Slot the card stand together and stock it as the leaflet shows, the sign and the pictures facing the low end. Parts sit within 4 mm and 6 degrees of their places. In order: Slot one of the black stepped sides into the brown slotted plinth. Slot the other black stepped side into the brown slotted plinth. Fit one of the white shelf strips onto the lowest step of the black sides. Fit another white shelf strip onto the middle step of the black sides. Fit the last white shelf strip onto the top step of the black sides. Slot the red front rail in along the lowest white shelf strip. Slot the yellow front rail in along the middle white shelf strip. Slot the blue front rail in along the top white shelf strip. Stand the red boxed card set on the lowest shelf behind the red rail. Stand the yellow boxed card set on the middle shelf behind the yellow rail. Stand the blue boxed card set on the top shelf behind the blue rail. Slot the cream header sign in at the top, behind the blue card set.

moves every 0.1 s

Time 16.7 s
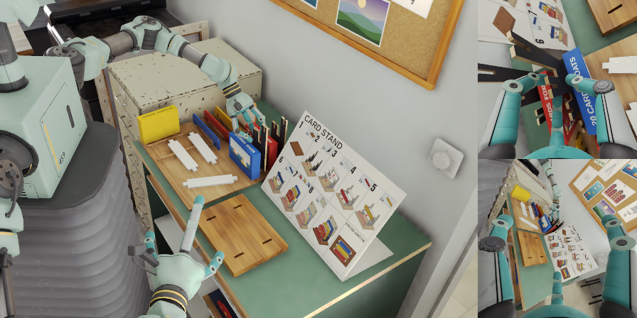C540 R479665387511512599596474492142t500418647i571541647m429541647e408687322 L517720539548575455422513439032t500524647i521488646m479488646e426653588

hold
hold
Lt500491500i493504501m507504501
Lt500490501
Lt500489500m507504500
Lt500487497
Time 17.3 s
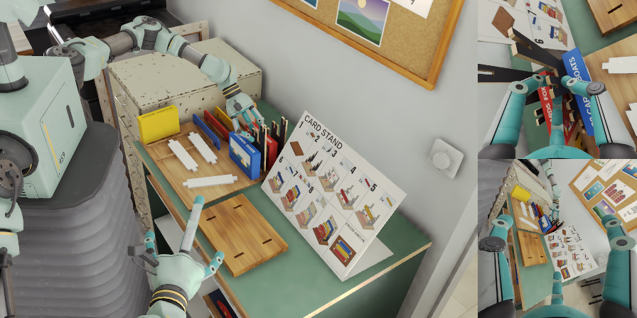C540 R479665387511512599596474492142t500418647i571541647m429541647e408687322 L517720539548575455422513439017t500515647i515491647m485491647e426653588

Lt500490497m503503499
Lt500491497i499501499m504503498
Lt500488496i498503499m504505498
Lt500484494i497505498m505507498
Lt500483492i496507497m505510497
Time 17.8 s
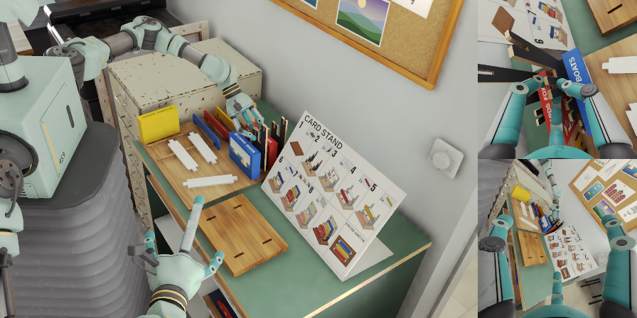C540 R479665387511512599596474492142t500418647i571541647m429541647e408687322 L517720539548575455422513439012t500507647i514489647m486489647e426653588

Lt500483490i496510496m505513495
Lt500483489i495514495m505516494
Lt500484488i495516494
hold
hold
L499492500
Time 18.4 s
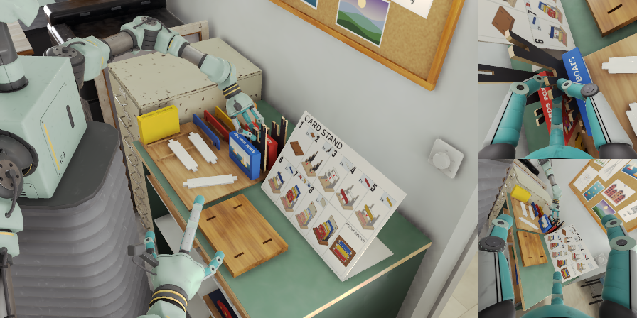C540 R479665387511512599596474492142t500418647i571541647m429541647e408687322 L517720539548575455422513439011t500507646i514491647m486491647e426653588

L499484500
L499472500
L499462499
L499447500
L497436498501501499500
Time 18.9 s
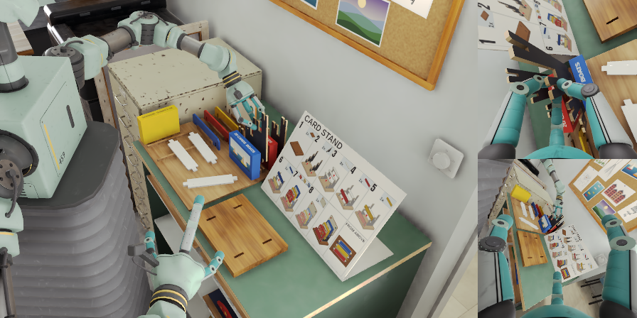C540 R479665387511512599596474492142t500418647i571541647m429541647e408687322 L517707539548575455422513439010t500507646i514491647m486491647e424649590

L492435489506506496500
L487443478513513492500
L484460469522522487500
L483476465528530483500
L485488464533535481500
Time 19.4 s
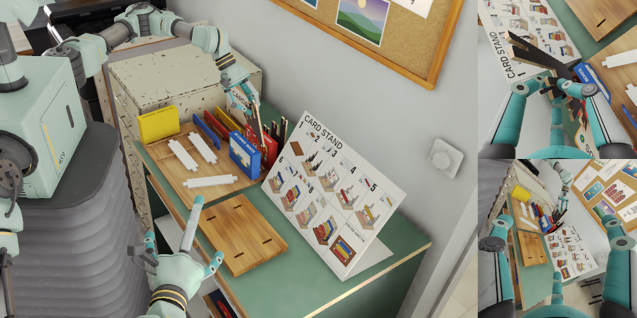C540 R479665387511512599596474492142t500418647i571541647m429541647e408687322 L512689529549578461413538467010t500507646i514491647m486491647e424643590

L486493465535537481500e520494491
L488495465536538483500e524493488
L488497465536538484500e528490485
L490498464536539486500e534491480
L491498463537539487500
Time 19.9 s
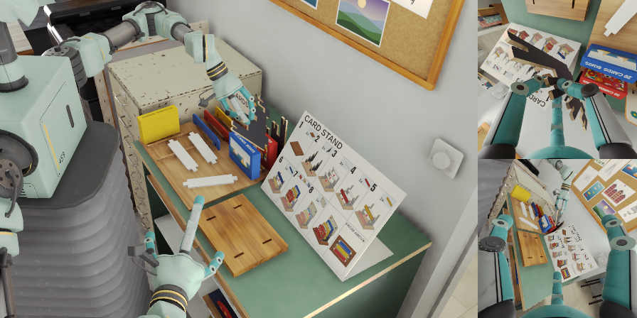C540 R479665387511512599596474492142t500418647i571541647m429541647e408687322 L508688516551583476426556538010t500507646i514491647m486491647e433640586

L492499463537540489500
L493500463537540491500
L494500464537540492500
L495501464537540494500
L496502464537541495500
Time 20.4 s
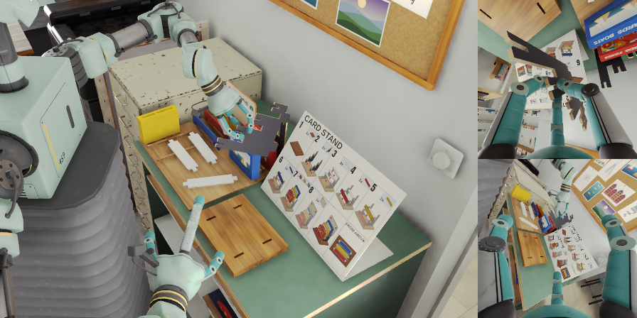C540 R479665387511511599596474492142t500418647i571541647m429541647e408687322 L506689501552585491471528592010t500507646i514491647m486491647e449636574

L497502463537541497500
L499503463537541499500
L500503463537541500500
L501504464537541502500
L502504464537541503500
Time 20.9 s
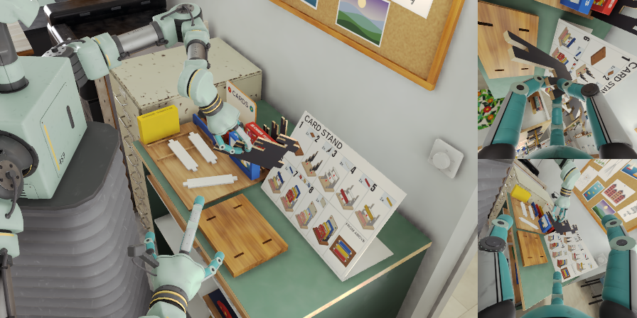C540 R479665386511511599596474492142t500418647i571541647m429541647e408687322 L506691486551586506528477593010t500507646i513491646m486491647e464629554

L503505465537540505500
L504506465537540506500
L505507465536540508500
L506507466536540510500
L507508467536540512500
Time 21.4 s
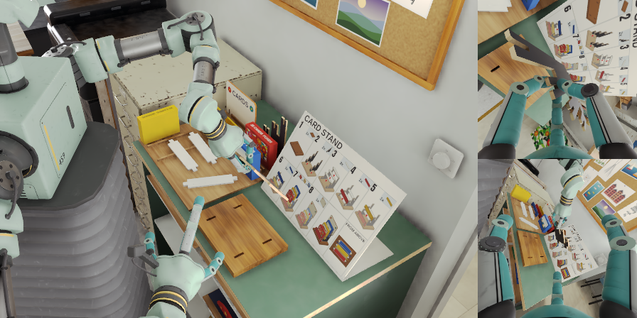C540 R479665386511511599596474492142t500418647i571541647m429541647e408687322 L509694472550584521573446542010t500507646i513491646m486491647e474626530

L508509467536540513500
L509510467535540515500
L509511468535540516500
L510513469535539518500
L511514470534539520500e503529449
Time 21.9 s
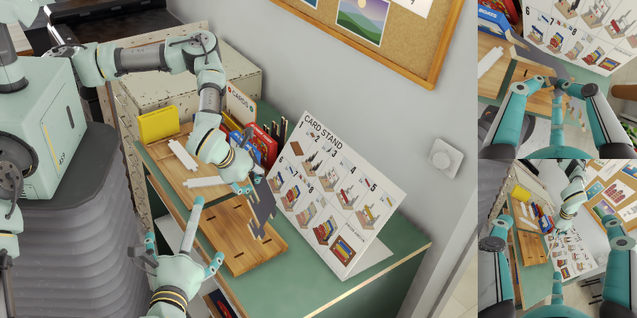C540 R479665386511511599596474492142t500418647i571541647m429541647e408687322 L513699459547580536587462470010t500507646i514491646m486491647e478630507

L512516471534538521500e500533451
Re503502501 L512518473533537522500e497537452
L512523475530533521500
L511527479525527518500
L508527486516518512500
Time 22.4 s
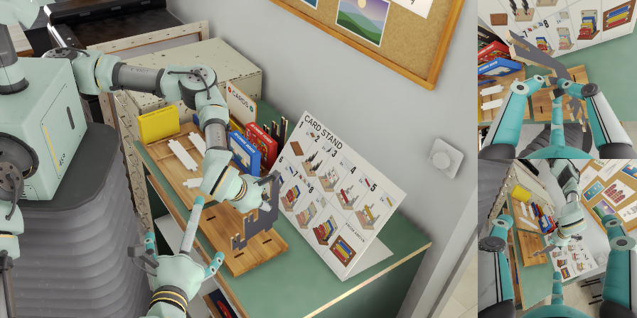C540 R479665386511511599596474492142t500418647i571541647m429541647e408687322 L519708448544576548567508426010t500507646i514491646m486491647e477643488

L503524493508510507500
L501515498
hold
hold
L498499501500501499500
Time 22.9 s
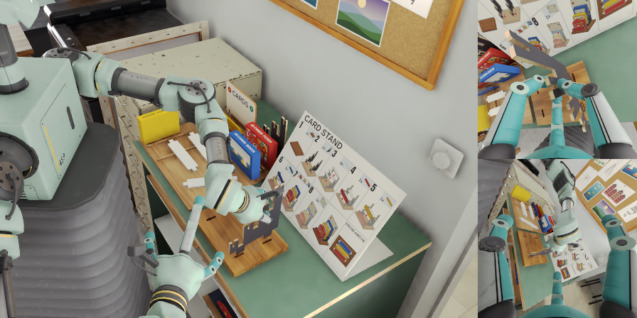C540 R479665387511511599596474492142t500418647i571541647m429541647e408687322 L519714447544575549562514423010t500507646i514491646m486491647e475650484

hold
hold
L499498501500500500500
hold
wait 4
L498498502
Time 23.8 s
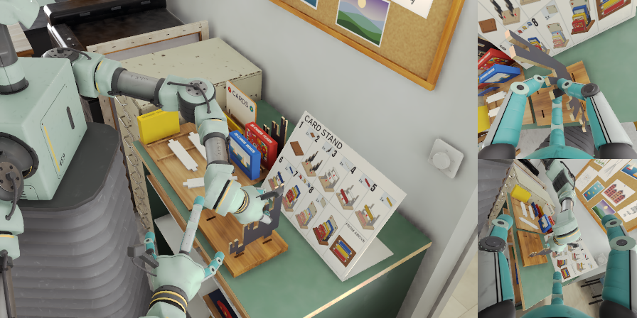C540 R479665386511511599596474492142t500418647i571541647m429541647e408687322 L519714447544575549562515423010t500507646i514491646m486491647e475650484

L498498503
hold
hold
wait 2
L498501502498501500500
L498503504495503499500
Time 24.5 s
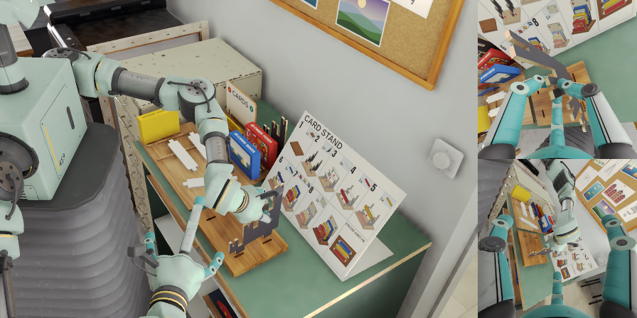C540 R479665386511511599596474492142t500418647i571541647m429541647e408687322 L519714447544575549562514423010t500507646i514491646m486491647e476650485

L497505505494504499500
L497504506493505499500
hold
L498500503
hold
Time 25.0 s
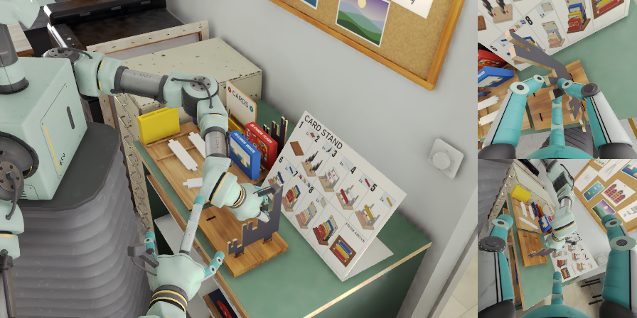C540 R479665387511511599596474492142t500418647i571541647m429541647e408687322 L519716449547578541558508419010t500507646i514491646m486491647e477652491

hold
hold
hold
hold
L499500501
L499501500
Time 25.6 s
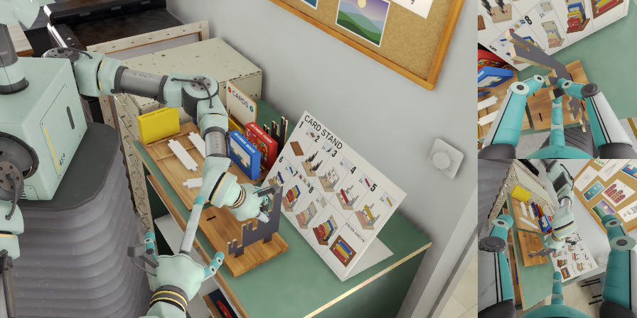C540 R479665386511511599596474492142t500418647i571541647m429541647e408687322 L519716449547578541558508419010t500507646i514491646m486491647e477652492

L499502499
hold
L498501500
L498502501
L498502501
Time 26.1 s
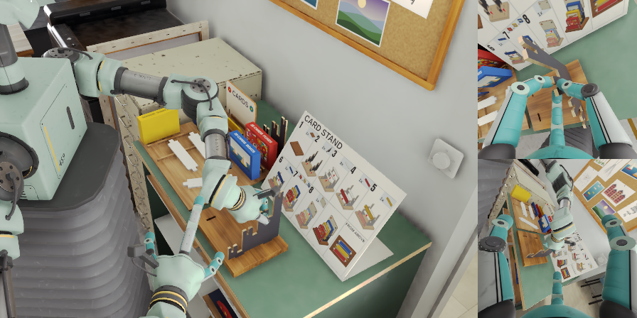C540 R479665386511511599596474492142t500418647i571541647m429541647e408687322 L519717448547578541558508419008t500507646i512492646m488492647e477653491

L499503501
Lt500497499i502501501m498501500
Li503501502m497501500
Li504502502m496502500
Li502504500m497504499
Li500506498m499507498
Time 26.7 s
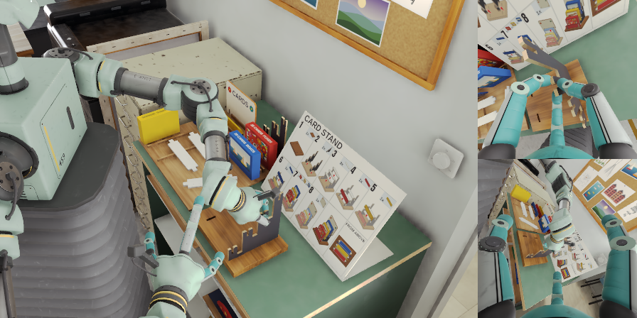C540 R479665386511511599596474492142t500418647i571541647m429541647e408687322 L519718448547578541558508419014t500508646i516491649m484490647e476654491

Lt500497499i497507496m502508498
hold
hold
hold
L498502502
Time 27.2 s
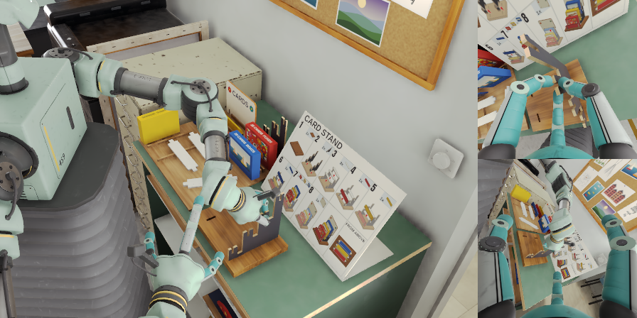C540 R479665386511511599596474492142t500418647i571541647m429541647e408687322 L519718448547578541557508419012t500511648i514493646m485493647e476654491

L498505502
L498508502
L499511502
L499511502i499498501m501498500
L499510502t500496498i499497502m502498501
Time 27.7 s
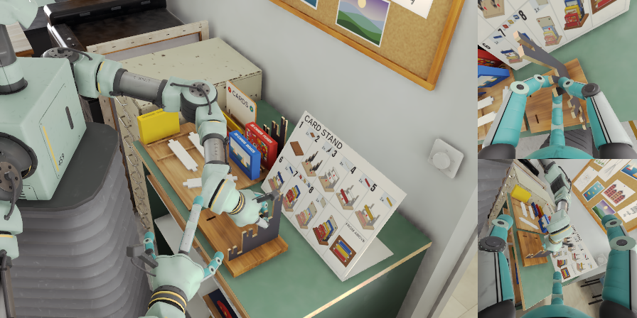C540 R478665386511511599596474492142t500418647i571541647m429541647e408687322 L519721448547578541558508419012t500510647i514491647m487491646e476656491

L499507502i498497502
Lt500497499i498500501m500502501
Li498504500m499505501
Li499507498m498507499
hold
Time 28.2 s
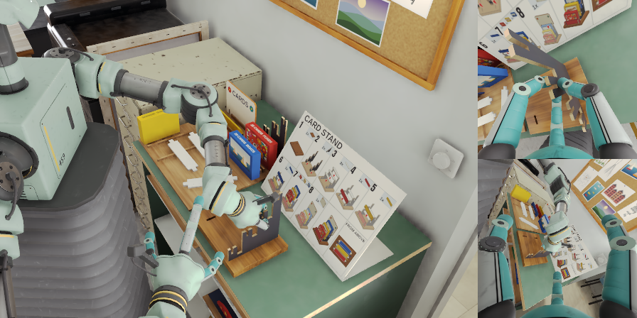C540 R478665386511511599596474492142t500418647i571541647m429541647e408687322 L519722448547578541558508419011t500509647i513491648m487491648e476657491

hold
Lt500498499i501500500m500500499
Lt500499500i500499501m500499501
L498499502t500501500i501498501m499499501
L498499503t500502500i503498501m497499501
L497499504t500504500i504498500m496498500
L497498504t500510499i506497499m493497499
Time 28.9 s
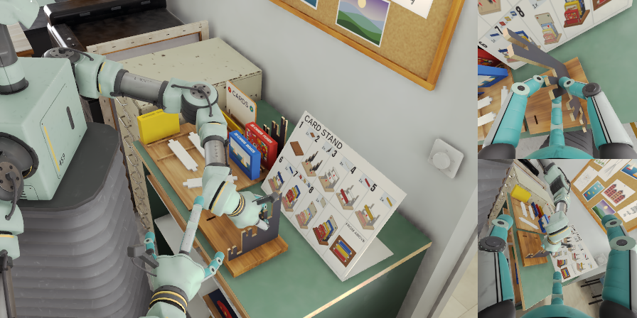C540 R479665386511511599596474492142t500418647i571541647m429541647e408687322 L518723448547578541558508419017t500512648i515489649m485489648e476657491

Lt500512499i507497498m492497499
L498498503i505499498m495499499
Lm498500499
Li501501500
hold
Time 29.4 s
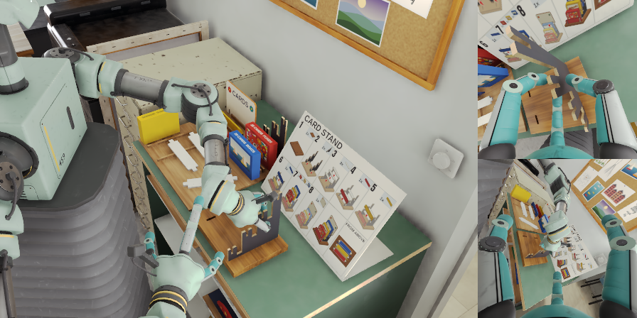C540 R479665386511511599596474492142t500418647i571541647m429541647e408687322 L518723449547578541558508419033t500524647i521487646m479488646e476657492

hold
hold
Li499500500
hold
hold
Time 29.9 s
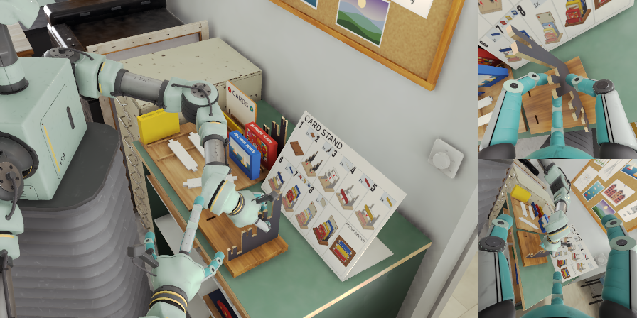C540 R479665386511511599596474492142t500418647i571541647m429541647e408687322 L518723449547578541558508419032t500524647i521488647m479488646e476657492

L499497501
L499492501
L499485501
L498473501
L498462502
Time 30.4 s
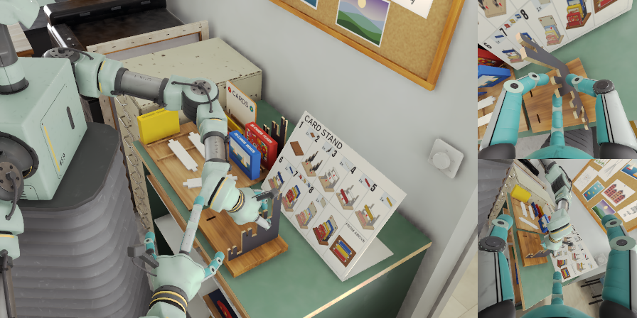C540 R479665386511511599596474492142t500418647i571541647m429541647e408687322 L518719449547578541558508419032t500524647i521488647m479488646e477654492

L496450506498499499500
L494443513495495497500
L489451524487486492500
L486465534478475487500
L484480540471467484500
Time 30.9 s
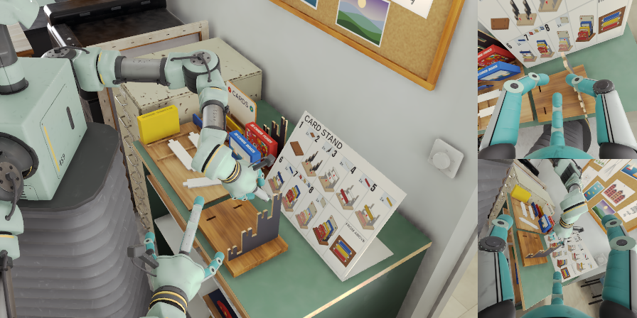C540 R479665386511511599596474492142t500418647i571541647m429541647e408687322 L516700455548579537567494426032t500524647i521488647m479488646e478637501

L486488541468464483500
L487491540467462484500
L489493540466462485500e493497553
L490494539466461486500
L491495540466461487500
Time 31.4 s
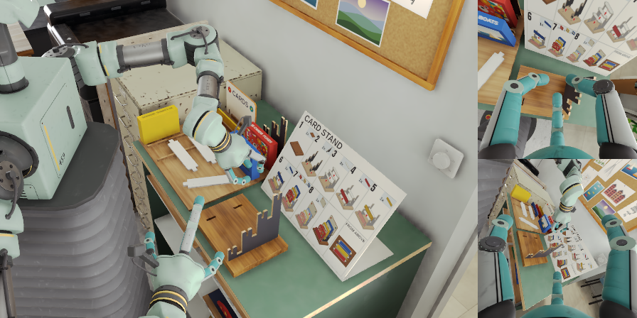C540 R479665386511511599596474492142t500418647i571541647m429541647e408687322 L511697471551583525586453481032t500524647i521488647m479488646e476632524

L491496540466461489500
L492496541465461490500
L493496541465461491500
L495497541465460493500
L496497541465460494500
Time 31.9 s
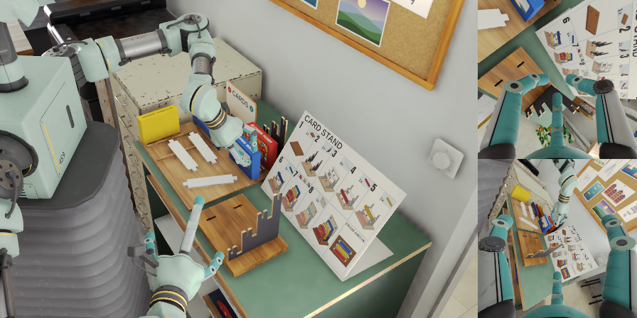C540 R479665386511511599596474492142t500418647i571541647m429541647e408687322 L509696486552585512570450551032t500524647i521488647m479488646e468634548

L497497540465460495500
L497498541465460497500
L498498541465461498500
L500499541465461499500
L500499541465461500500
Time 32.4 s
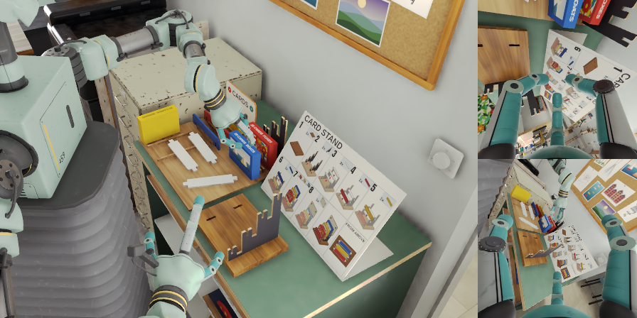C540 R479665386511511599596474492142t500418647i571541647m429541647e408687322 L508695502552585499525486596032t500524647i521488647m479488646e454640569

L502499541465460502500
L503499541465460503500
L504500540465461505500
L504500540465461506500
L505500540465461507500
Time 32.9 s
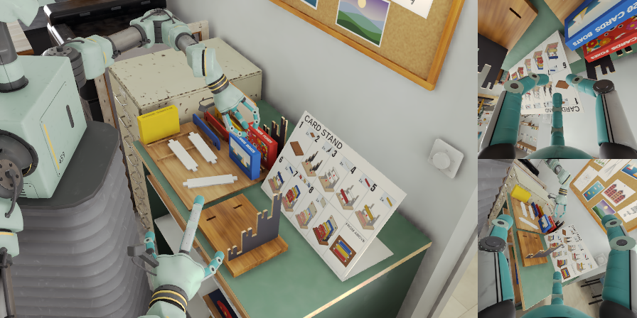C540 R479665387511511599596474492142t500418647i571541647m429541647e408687322 L510696518552584486469533589032t500524647i521488647m479488646e437644583

L507500540465461508500
L508501540465462510500
L509501539465462511500
L510501539465462512500
L511502538466462514500
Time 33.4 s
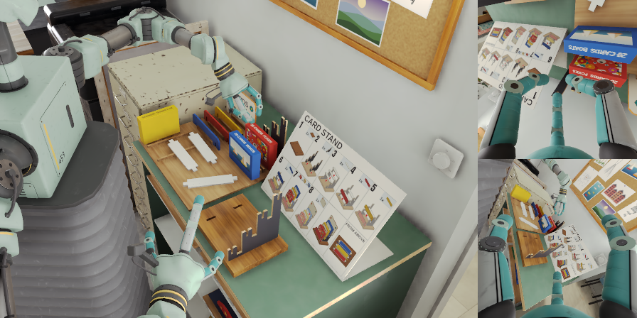C540 R479665387511512599596474492142t500418647i571541647m429541647e408687322 L514697534551582473426557535032t500524647i521488647m479488646e425646589

L512503538466463515500
L514503536466463516500
L515504536467463517500
L516505535468465518500
L518507533471469518500
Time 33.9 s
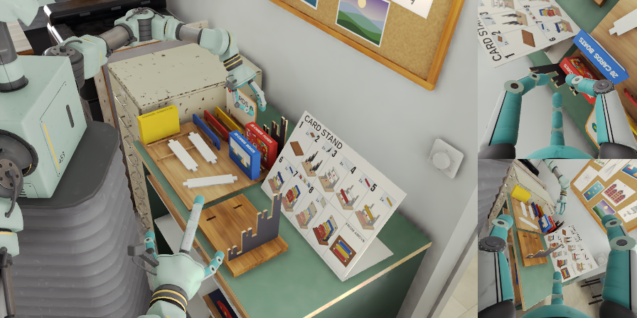C540 R479665387511512599596474492142t500418647i571541647m429541647e408687322 L520699548549578461413538468032t500524647i521488647m479488646e423647590

L519508530475474515500
L518510523483481511500
L514510515490489506500
L509507507
L504503502498498501500
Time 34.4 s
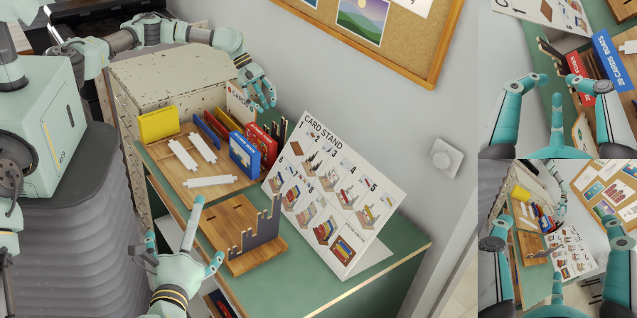C540 R479665387511512599596474492142t500418647i571541647m429541647e408687322 L527703557548575455421514440032t500524647i521488647m479488646e428650588

hold
L499499500
hold
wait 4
L499498498
hold
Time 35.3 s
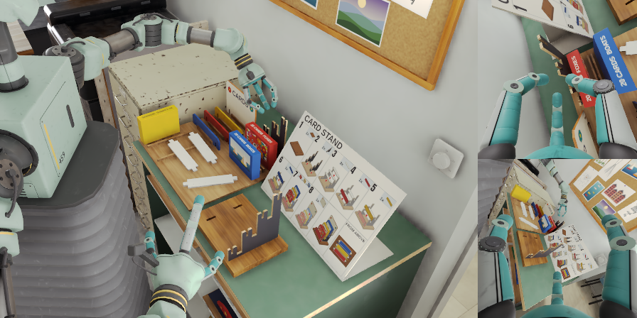C540 R479665387511512599596474492142t500418647i571541647m429541647e408687322 L527703557548575455422513439032t500524647i521488647m479488646e428650587

hold
hold
hold
L502506496
L505514492
L509522489
